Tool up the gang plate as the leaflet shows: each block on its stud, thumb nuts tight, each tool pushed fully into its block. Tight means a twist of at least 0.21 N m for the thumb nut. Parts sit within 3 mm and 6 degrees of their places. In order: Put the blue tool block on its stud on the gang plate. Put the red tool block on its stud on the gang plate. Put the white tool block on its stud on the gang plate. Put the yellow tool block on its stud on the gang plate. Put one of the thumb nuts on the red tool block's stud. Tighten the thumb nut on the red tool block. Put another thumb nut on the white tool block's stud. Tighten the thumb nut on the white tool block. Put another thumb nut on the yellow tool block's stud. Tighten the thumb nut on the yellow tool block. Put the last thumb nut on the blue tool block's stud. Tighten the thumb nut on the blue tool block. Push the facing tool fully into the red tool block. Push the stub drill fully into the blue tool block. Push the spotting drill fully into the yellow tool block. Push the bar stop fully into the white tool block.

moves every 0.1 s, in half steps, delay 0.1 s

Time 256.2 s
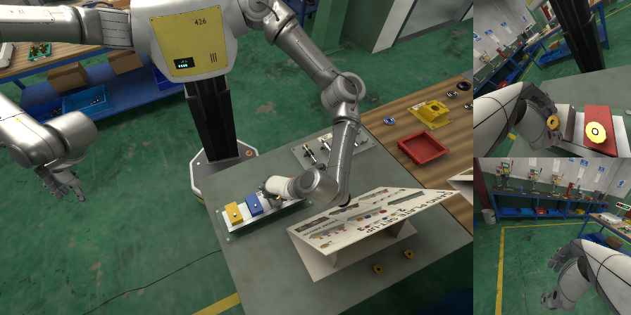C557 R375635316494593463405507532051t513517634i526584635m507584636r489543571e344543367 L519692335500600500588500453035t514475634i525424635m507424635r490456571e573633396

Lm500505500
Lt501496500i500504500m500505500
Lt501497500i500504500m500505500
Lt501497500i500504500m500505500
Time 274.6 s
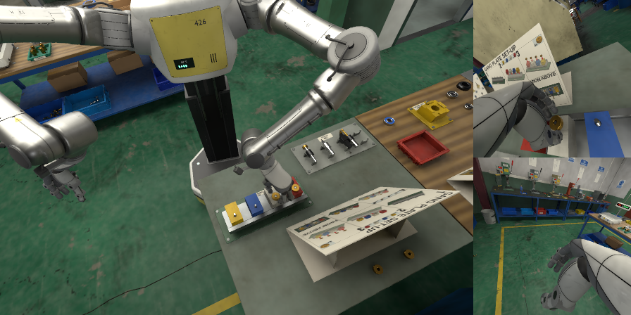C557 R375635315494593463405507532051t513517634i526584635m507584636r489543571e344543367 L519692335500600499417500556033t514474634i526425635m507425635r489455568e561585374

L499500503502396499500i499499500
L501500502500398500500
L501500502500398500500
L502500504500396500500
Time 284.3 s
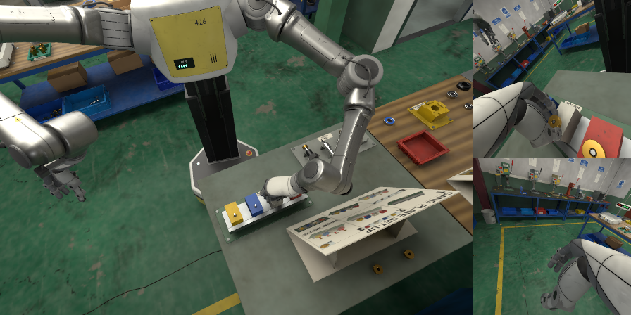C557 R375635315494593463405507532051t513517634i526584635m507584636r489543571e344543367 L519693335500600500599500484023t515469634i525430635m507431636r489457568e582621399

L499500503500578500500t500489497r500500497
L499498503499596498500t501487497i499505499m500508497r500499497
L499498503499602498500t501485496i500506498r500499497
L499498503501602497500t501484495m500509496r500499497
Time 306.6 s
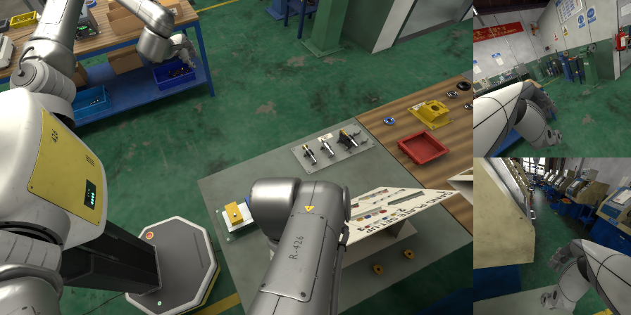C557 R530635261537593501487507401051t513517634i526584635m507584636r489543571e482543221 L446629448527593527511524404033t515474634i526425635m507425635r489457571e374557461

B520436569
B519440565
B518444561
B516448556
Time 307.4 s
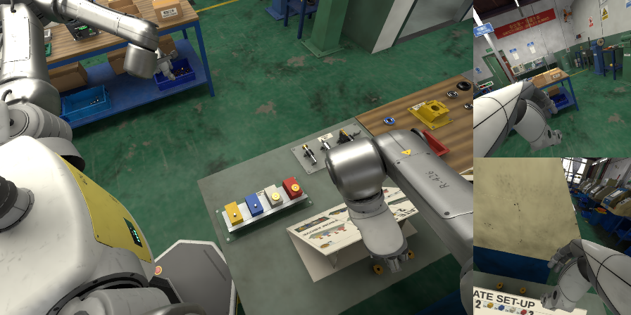C557 R570635284535593514521507402051t513517634i526584635m507584636r489543571e539543231 L427629432516593534543525413033t515474634i526425635m507425635r489457571e354557418

B506479522
B504486514
B502494507
hold
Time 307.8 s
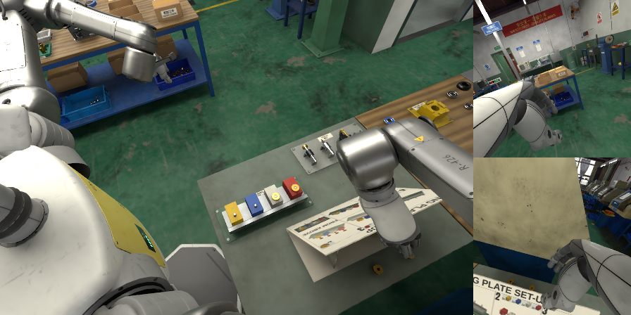C557 R576635290534593516526507404051t513517634i526584635m507584636r489543571e550543236 L424629429514593535548525416033t515474634i526425635m507425635r489457571e352557409

hold
hold
hold
hold
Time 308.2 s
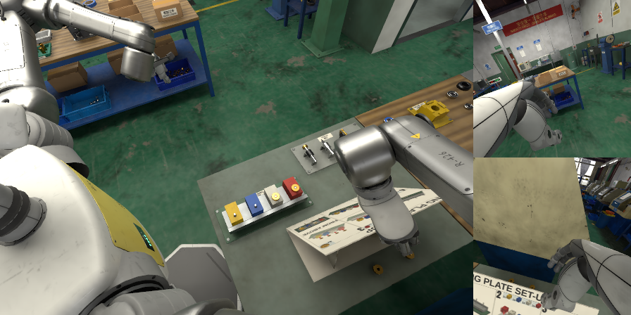C557 R575635291534593516527507404051t513517634i526584635m507584636r489543571e550543236 L423629430514593535548524416033t515474634i526425635m507425635r489457571e352557409

hold
hold
hold
R501498493498494501500i500499500m500499500
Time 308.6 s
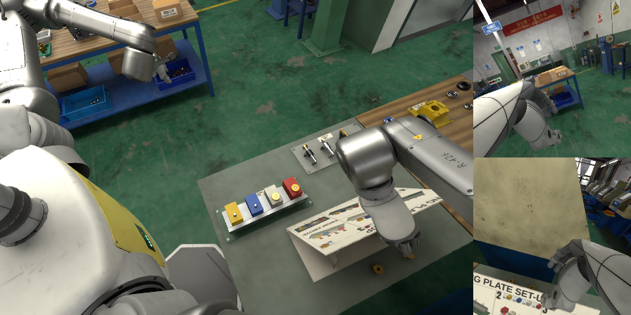C557 R575635290534593516527507404051t513517634i526584635m507584636r489543571e550543236 L424629429514593535548524416033t515474634i526425635m507425635r489457571e352557409

R506500489494486500500t501504501i500495500m500495500
R514504481490476502500m500495500
R522504474488466503500t501504500e506518461
R529506466484454502500t500504499i499497499m500497499e504522446
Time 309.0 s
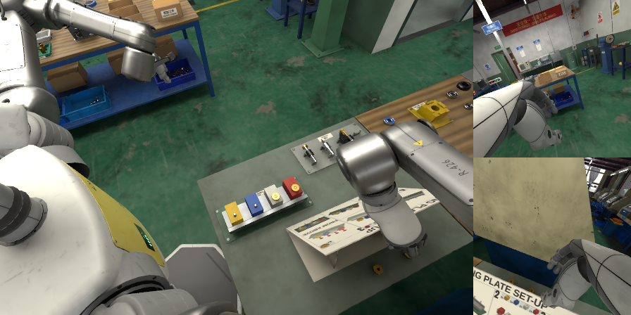C557 R578636288530594515539502408043t514521635i526580635m507580636r489543571e550543234 L424629430514593535548524416033t515474634i526425635m507425635r489457571e352557409

R534508460480448504500t501511498i499494499m500494498r500500497e497512445
R535508458478444505500t500501500i499500500m500499500r501500500e494516438
R533506459477442503500i500502501m500502501r500500501e495524429
R532510461479442502500t499495501
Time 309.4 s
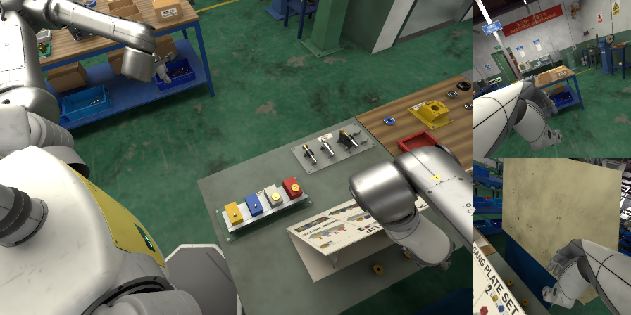C557 R585638279521597510575491435036t514525634i525578635m507577635r490543571e549548217 L424629429514593535548524416033t515474634i526425635m507425635r489457571e352557409

R531516466482442503500e487526432
R529526471484442502500e487534432
R525534477486442503500
R523544482489440505500
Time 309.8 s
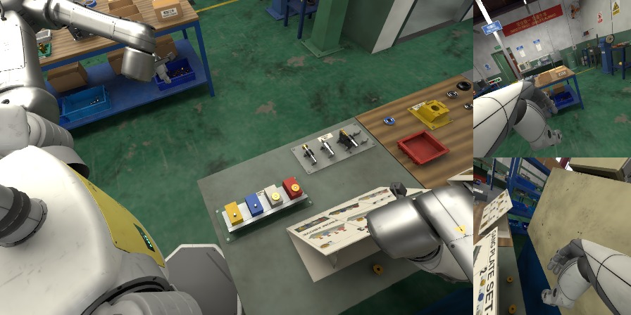C557 R591642273515599505594487468040t514523634i525579636m507579635r489543572e547553205 L424629429514593535548524416033t515474634i526425635m507425635r489457571e352557409

R521552487491440504500
R517556489493440505500
R516558491493440505500
R515564494493440505500e502524488
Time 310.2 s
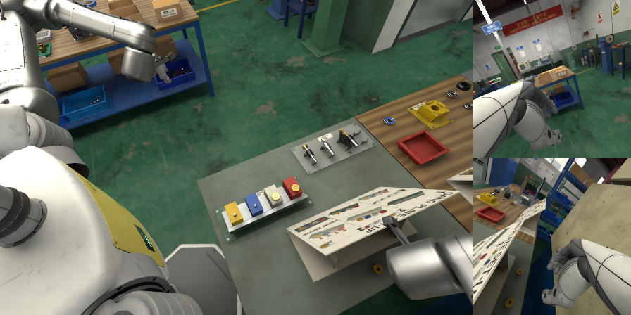C557 R595654271509600503599490512040t514523634i525579636m507579635r489543572e545558196 L424629429514593535548524416033t515474634i526425635m507425635r489457571e352557409

R514572497496442506500e510532498
R512584502497444508500e521536515
R507594508499446507500e531538535
R505598511500452506500e537544548
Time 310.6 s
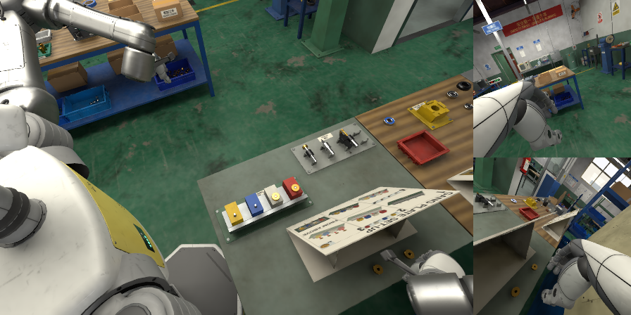C557 R598671271504600500585497552040t514523634i525579636m507579635r489543572e547564196 L424629429514593535548524416033t515474634i526425635m507425635r489457571e352557409

R502596514500462506500e537550554
R500592517502474504500e536556557
R501586519503484501500e532552563
R497574519e523558540 Le507500501
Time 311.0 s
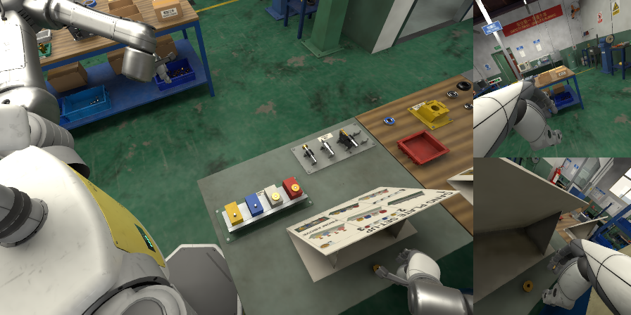C557 R599691274500600499569501572040t514523634i525579636m507579635r489543572e554573206 L424629429514593535548524416033t515474634i526425635m507425635r489457571e352557409

R496560517e514564514
R497542510
R500524506
R498510505
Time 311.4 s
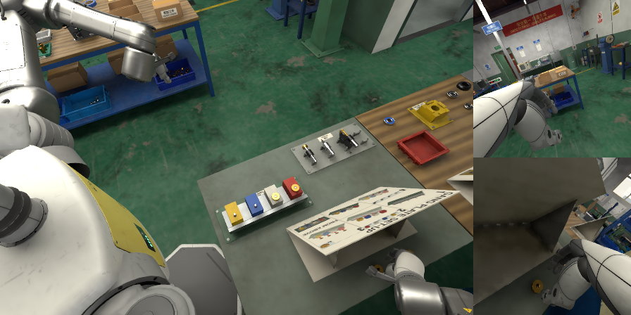C557 R599703277500600500568500573040t514523634i525579636m507579635r489543572e557585211 L424629429514593535548524416033t515474634i526425635m507425635r489457571e352557409

hold
hold
hold
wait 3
R494498500
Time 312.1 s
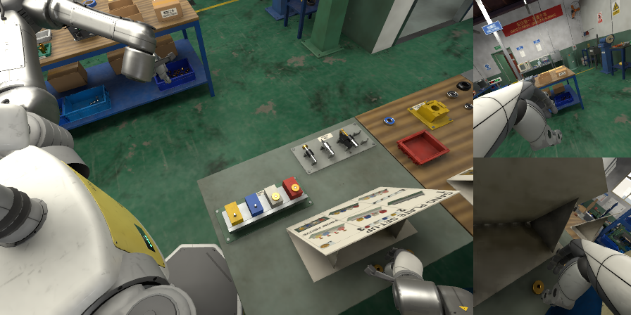C557 R599704277500600500568500573040t514523634i525579636m507579635r489543572e557586211 L424629429514593535548524416033t515474634i526425635m507425635r489457571e352557409

hold
hold
hold
R496508500
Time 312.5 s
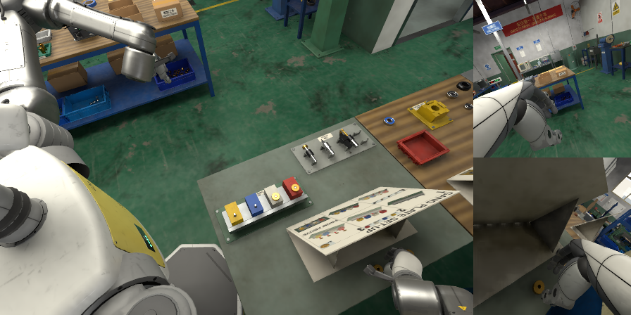C557 R598704277500600500568500573040t514523634i525579636m507579635r489543572e557587210 L424629429514593535548524416033t515474634i526425635m507425635r489457571e352557409

R494520500
R493536499
R493546499t500502500i500498500m500498500
R496544500t501506499i500497499m500498499r500500499
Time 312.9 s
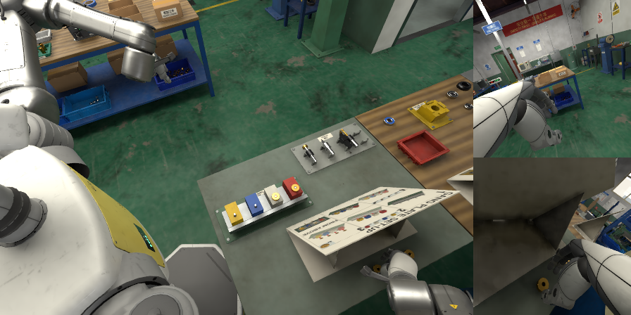C557 R598709277500600500568500573040t514523634i525579636m507579635r489543572e557591210 L424629429514593535548524416033t515474634i526425635m507425635r489457571e352557409

R497534499t500502500i500498500m500498500r500500499
R497522499r501500500
R497510499r500500501
R498502501t500499500
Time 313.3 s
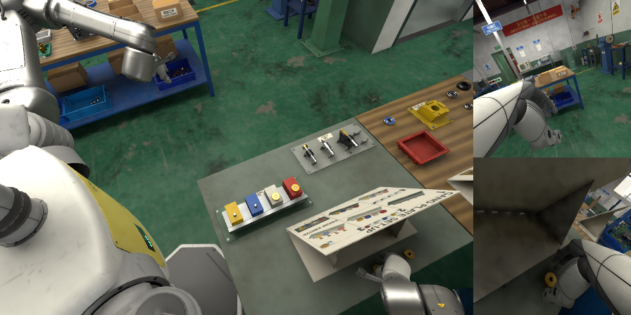C557 R597717277500600500568500573035t514525634i525577636m507577635r490543571e557598211 L424629429514593535548524416033t515474634i526425635m507425635r489457571e352557409

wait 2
Rt500502500i500497500m500498500
Rt501505500i500494500m500495500
Ri500494500m500495500
Rt501504500i500494500m500495500
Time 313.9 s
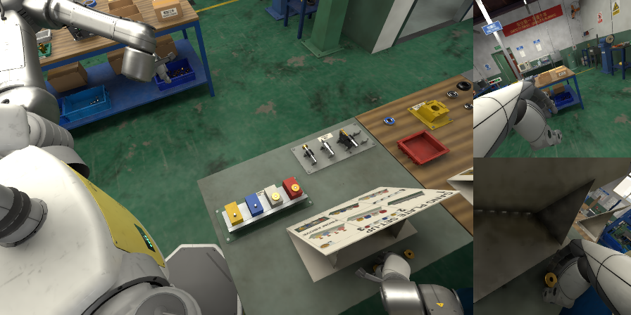C557 R598717277500600500568500573031t515527634i525574636m507574636r489543572e557599211 L424629429514593535548524416033t515474634i526425635m507425635r489457571e352557409

R496498500t501504500i500494500m500495500
Rt500499500i500496500m500499500
Rt500506499i500497499m500497499r500500499
Rt501513496i499495497m500495497r500500497
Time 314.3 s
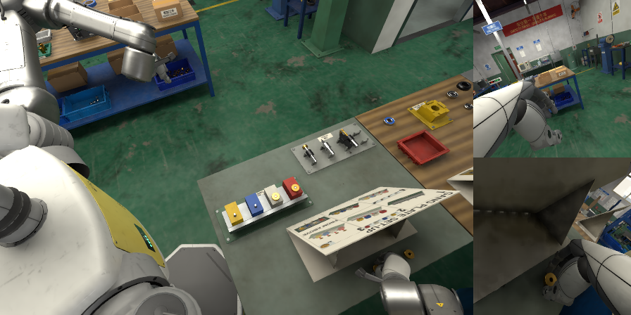C557 R598717278500600500568500573025t515529635i526568636m507570636r489543572e557599211 L424629429514593535548524416033t515474634i526425635m507425635r489457571e352557409

Rt502519495i499493497m500492497
Rt501517495i499492497r500500497
Rt501516496i499491498m499492497r500500497
Rt501516496r500500497
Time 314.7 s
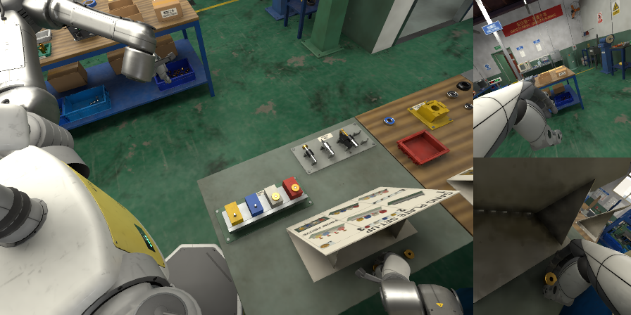C557 R598717277500600500568500573022t515531634i526569635m507570635r489543569e557599211 L424629429514593535548524416033t515474634i526425635m507425635r489457571e352557409

Rt501516496r500500497
R497496499t501516495m500492497r500501497
R497488497t501516495r500501497
R496472495t501516495i498491497r500501497
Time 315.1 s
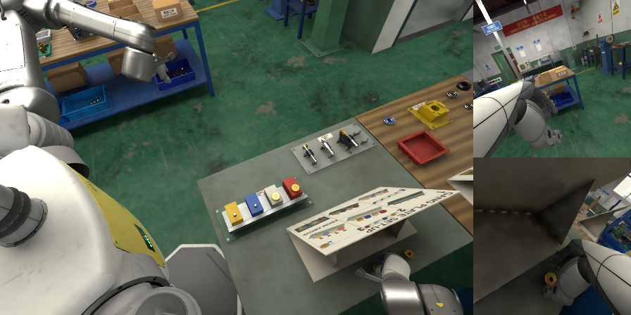C557 R598717277500600500568500573022t515531634i526568636m506570635r489544565e557599211 L424629429514593535548524416033t515474634i526425635m507425635r489457571e352557409

R494444490t501516495r500501497
R491418482499500498500t501516495
R488402477t501517495r500501499
R488392477t501517495r500501499e484402483
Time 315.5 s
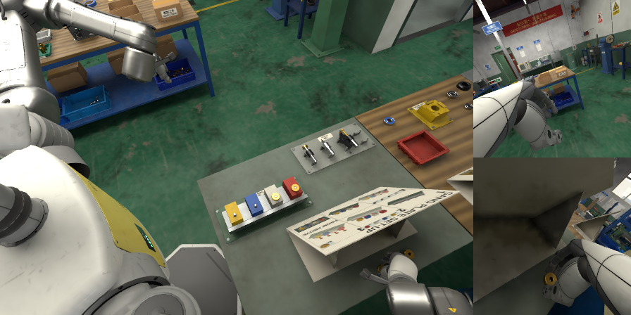C557 R597706275501600500568500573022t515531634i525568635m507569635r489545561e556590206 L424629429514593535548525416033t515474634i526425635m507425635r489457571e352557409

R489388483501498502500t501517495e477410475
R488388492t501517495e468440453
R487388499501496502500t501516495e462456444
R486390503500494500500t501516495e465466452
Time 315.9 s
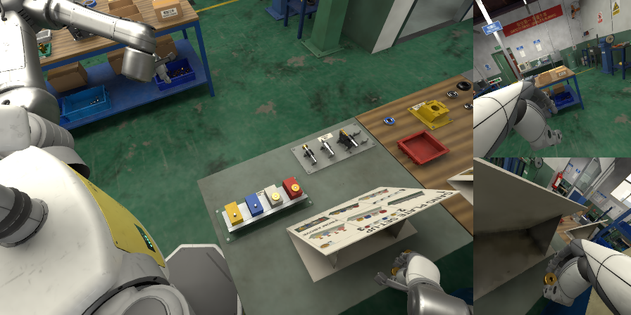C557 R596683272501600500568499574022t515531634i525568635m507569635r489546560e550573198 L424629429514593535548524416033t515474634i526425635m507425635r489457571e352557409

R488410507t501517495
R491434506501498502500t501517495
R494448507501498502500t501517495
R493450505t501516495e486506477
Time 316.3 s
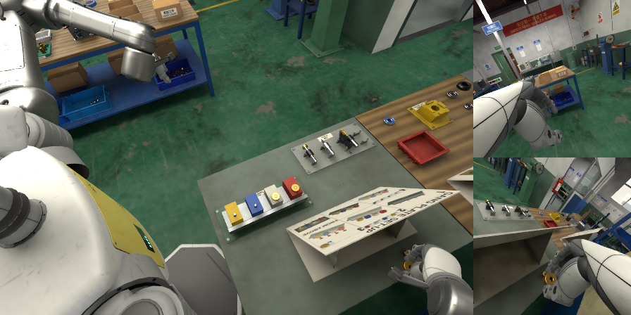C557 R594663273501600500566499575022t515531634i525568635m507569635r489546560e543567189 L424629429514593535548524416033t515474634i526425635m507425635r489457571e352557409

R489442509500496500500t501516495e488518475
R480426515500494500500t501516495e486508477
R465418530500492500500t501516495e491498489
R449428549500490500500t501517495
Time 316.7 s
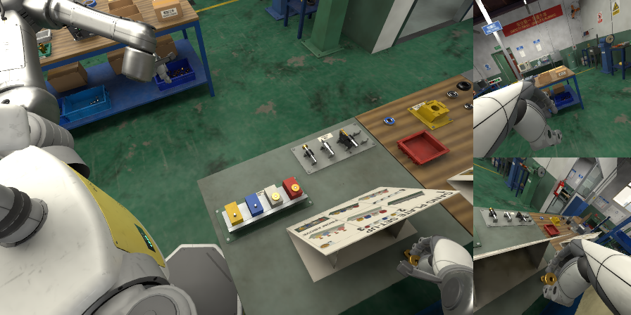C557 R592653275501600500564500577022t515531634i525568635m507569635r489546560e540568184 L424629429514593535548524416033t515474634i526425635m507425635r489457571e352557409

R431446565500488500500t501517495
R424458572500486500500t501516495
R418472570500486500500t501516495
R414490563501486502500t501516495
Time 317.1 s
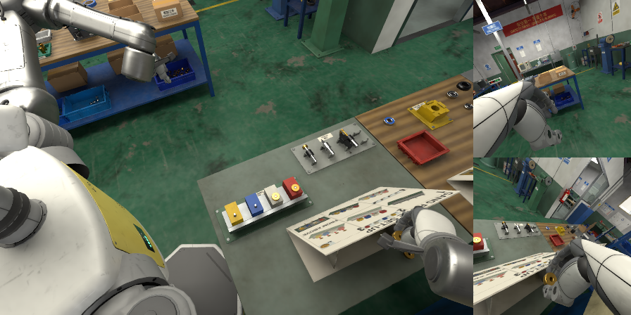C557 R579641287501600500557499582022t515531634i525568635m507569635r489546560e541567186 L424629429514593535548524416033t515474634i526425635m507425635r489457571e352557409

R408508555501486502500t500516495
R406524551500484500500t500516496
R406532549500484500500t500516496e535518553
R406536549501486502500t500516495e536520561
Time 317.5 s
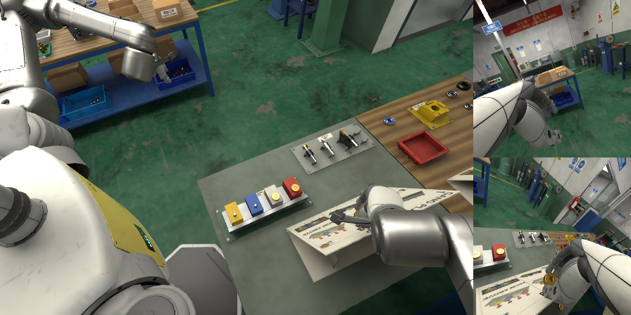C557 R561642299501600500548500588022t515531633i525568635m507569635r489546560e547570193 L424629429514593535548525416033t515474634i526425635m507425635r489457571e352557409

R403538548501486502500t500517495
R403536548500486500500t500517495
R404538541500486500500t500517495
R403544531500486500500t500517495
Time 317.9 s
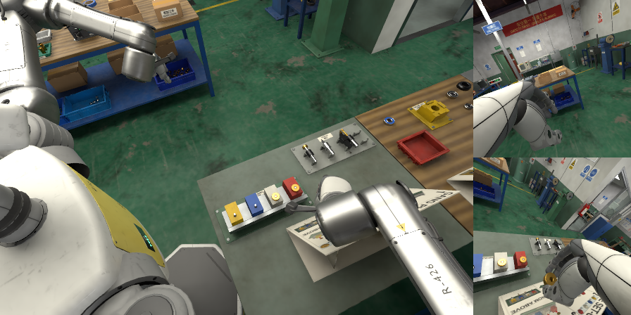C557 R541650310500600500539500592022t515531634i525568635m507569635r489546560e554575206 L424629429514593535548524416033t515474634i526425635m507425635r489457571e352557409

R402548518500488500500t500517495
R401552510500488500500t500517495
R401554506500488500500t500517495
R401554506500488500500t500517495
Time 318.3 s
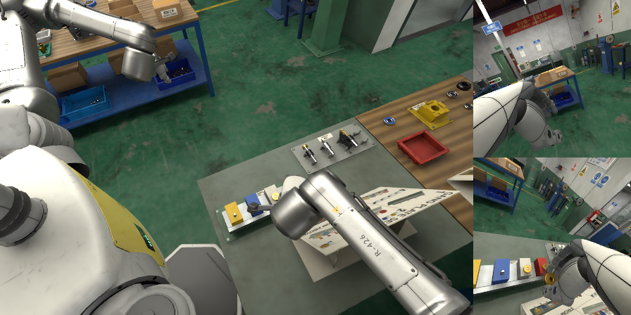C557 R521661316501600500530500595022t515531634i525568635m507569635r489546560e560586222 L424629429514593535548524416033t515474634i526425635m507425635r489457571e352557409

R403554505500488500500t500516495e505574587
R401556506500488500500t500516495e499582589
R403556505500488500500t500517495e489588589
R405554504500490500500t500517495
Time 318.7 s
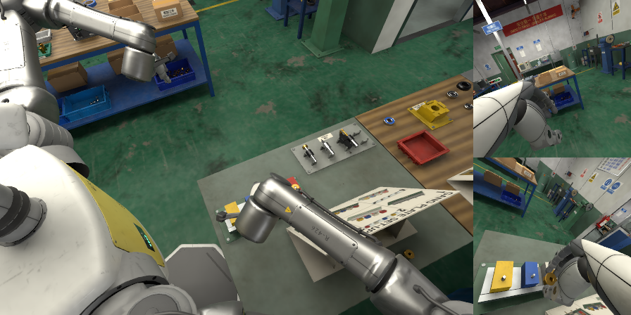C557 R500673318501600500521500598022t515531634i525568635m507569635r489546560e562602240 L424629429514593535548524416033t515474634i526425635m507425635r489457571e352557409

R416550502500490500500t500517495
R438544502t500516495
R461536501500496500500t500516495
R481524497t500516495
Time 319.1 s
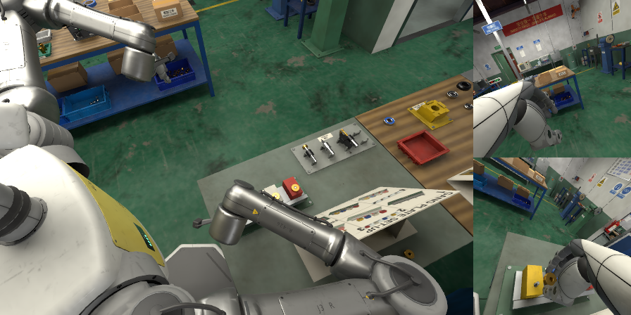C557 R483684319501600500515500599022t515531634i525568635m507569635r489546560e557620255 L423629430514593535548524416033t515474634i526425635m507425635r489457571e352557409

R497512497t500517495
Rt500517495
Rt500516495
Rt500516495
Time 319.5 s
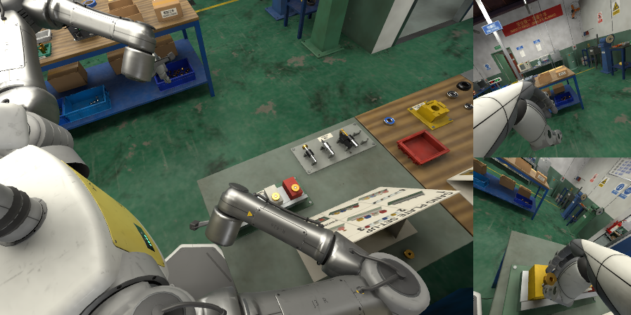C557 R481688319500600500514500599022t515531634i525568635m507569635r489546560e555624256 L423629429514593535548524416033t515474634i526425635m507425635r489457571e352557409

Rt500516495
Rt500516496
Rt500516496
Rt500516496
Rt500517495
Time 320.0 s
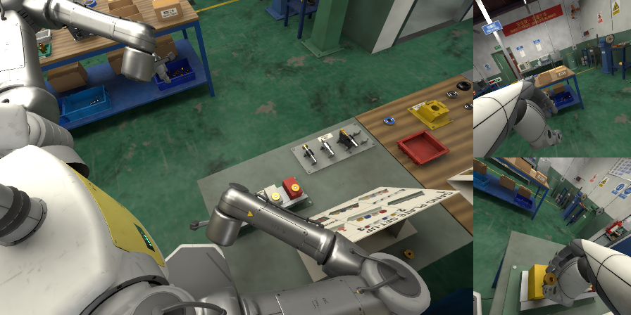C557 R481688319500600500514500599022t515531634i525568635m507569635r489546560e555624256 L423629430514593535548524416033t515474634i526425635m507425635r489457571e352557409

Rt499517495
Rt499517495
R500498496t499517495
R502498495t499517495
Rt499517495
Rt499517495
Rt499517495
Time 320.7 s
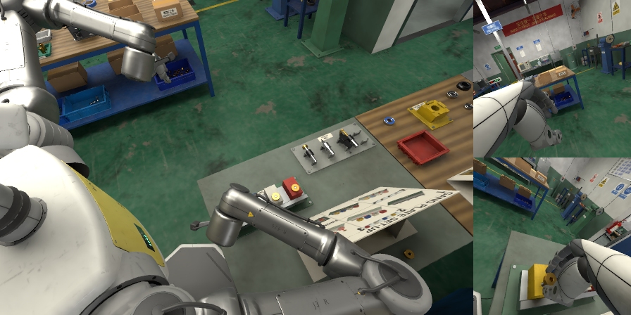C557 R481688319500600500514500599022t515531634i525568635m507569635r489546560e555624256 L423629430514593535548524416033t515474634i526425635m507425635r489457571e352557409

Rt499517495
R501502497t499517495
R501506497t499517495
R501506497t499517495
R501506497t499517495
R501506497t499517495
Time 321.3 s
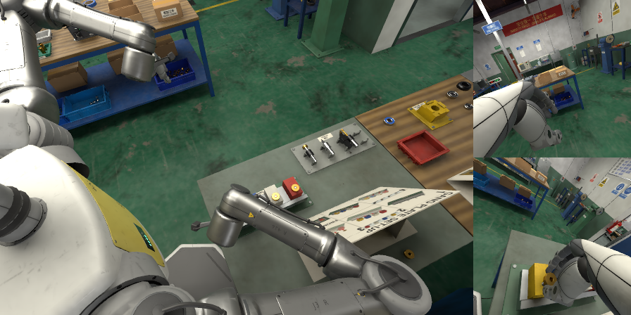C557 R481689319500600500514500599022t515531634i525568635m507569635r489546560e555624255 L423629430514593535548524416033t515474634i526425635m507425635r489457571e352557409

R498506496t499517495
R498508496t499517495
R501510497t499517495
R501508497t499517495
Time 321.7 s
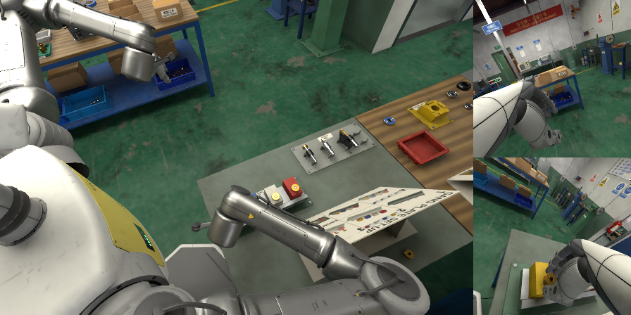C557 R481691319500600500514500599022t515531634i525568635m507569635r489546560e555625255 L423629430514593535548524416033t515474634i526425635m507425635r489457571e352557409

R501506497t499517495
R498504496t499516495
Rt499516495
Rt499516495
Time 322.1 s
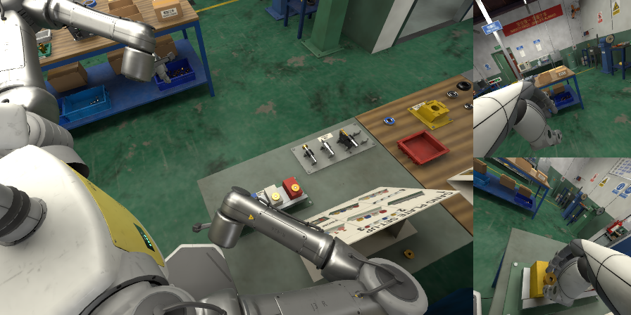C557 R481692319500600500514500599022t515531634i525568635m507569635r489546560e555626254 L423629430514593535548524416033t515474634i526425635m507425635r489457571e352557409

R501500497t499516495
R501500497500502500500t499516496
R501500497502524499500t499516496
R502500499503552501500t499516496m500493498
R502500499500580500500t499517495e452582546
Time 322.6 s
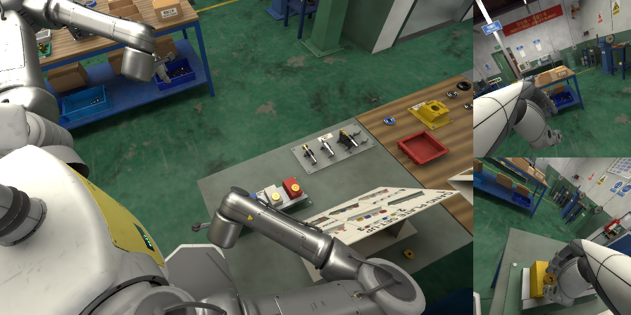C557 R481692319500600500521500598022t515531634i526568635m507569635r489546560e554629255 L423629430514593535548524416033t515474634i526425635m507425635r489457571e352557409

R501502497498598501500t499517495e443560592
R501500497499588498500t499517495e451528602
R497500499499564498500t498516495e470470618
R498502496499552498500t499517495e479418638
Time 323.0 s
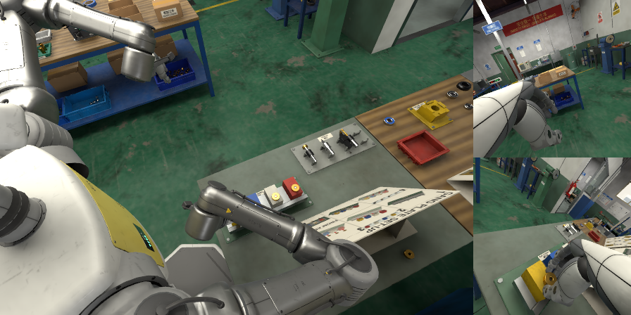C557 R481692319499600500577501564022t515531634i526568635m507569635r489546560e543638275 L423630430514593535548524416033t515474634i526425635m507425635r489457571e352557409

R501500497499550498500t498516495e475404634
R501500497497560499500t498516495e462420613
R501500497497584499500t498516495m500493497e454442594
R501500497497604499500t498516495e458462571
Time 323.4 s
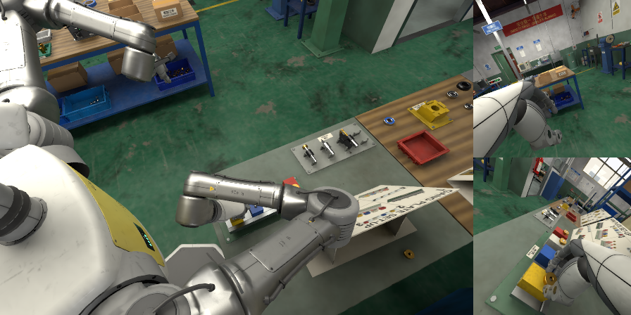C557 R481692319499600502594500534022t515531634i526568635m507569635r489546560e539624295 L423630430514593535548524416033t515474634i526425635m507425635r489457571e352557409

R500500496498610501500t498516495e468466550
R500500496498612501500t498516496e483456537
R500500496498612501500t498516496e491444530
R500500496498612501500t498516496e505446513
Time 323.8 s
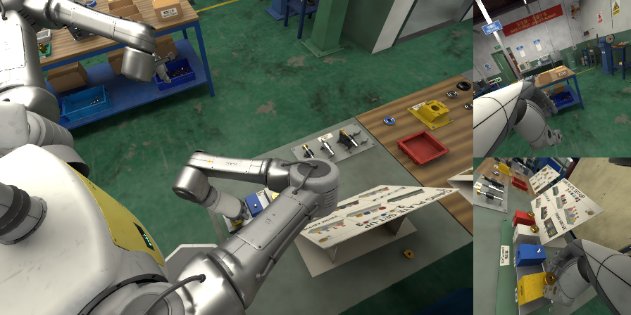C557 R482692319500600501591500458022t515531634i526568635m507569635r489546560e532616307 L423630430514593535548524416033t515474634i526425635m507425635r489457571e352557409

R500500496499612503500t498516496e525480481
R498500496500610504500t498516495
R498500496502610504500t498516495
R498500496501610502500t498516495
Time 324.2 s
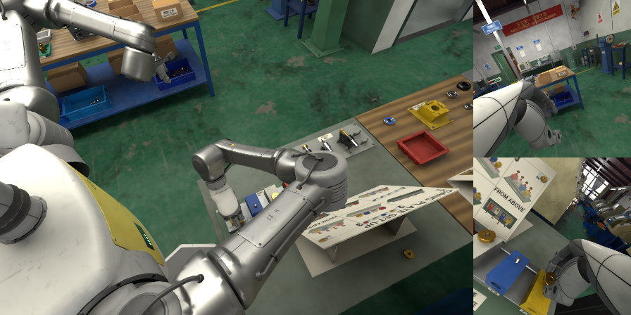C557 R482692319501600500522500403022t515531634i526568635m507569635r489546560e538613300 L424629430514593535548524416033t515474634i526425635m507425635r489457571e352557409

R498500496501612502500t498516496
R497500497501612502500t498517496e547546403
R498500496502610504500t499517495
R499500498503610503500t499517495
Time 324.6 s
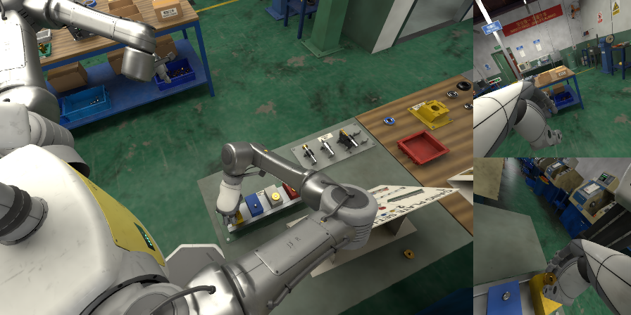C557 R482692319501600500444500417022t515531634i526568635m507569635r489546560e548621281 L423629430514593535548524416033t515474634i526425635m507425635r489457571e352557409

R499502498503610501500t499517495m500494498
R499500498501602502500t499517495
R499500498502584504500t499517495
R499500498503560501500t499509498i499495499m500497499
